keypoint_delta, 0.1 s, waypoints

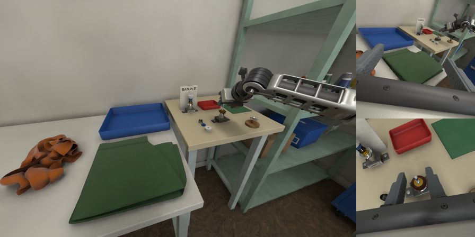R 213 208 513, -7 64 77, 100 0 9, 36. L -330 117 50, 48 7 88, 88 -2 -48, 110. Base. Camera 300, 0 49 87, 100 0 0

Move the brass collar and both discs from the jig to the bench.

R499523500501499500501499500 L500500499 B500500500
